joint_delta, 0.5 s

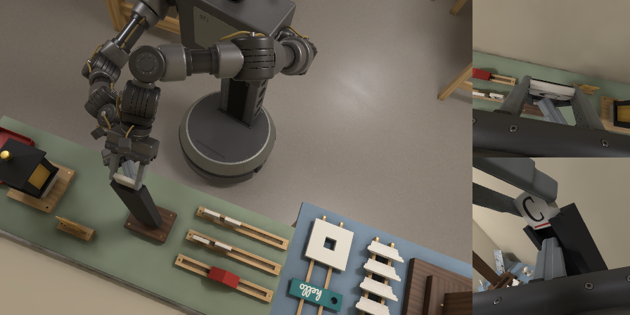R joints 67 9 -49 84 -24 -18 -100, 706 107 358, 59 81 4, 77 -55 -32, 0. L joints 132 0 -119 61 -72 11 -18, 720 112 423, 65 13 -75, 20 -98 0, 57. Torso joints 592. Base. Camera 857 448 1227, -38 -16 -91, -54 84 7

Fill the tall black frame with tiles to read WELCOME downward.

L491504503512502491508490
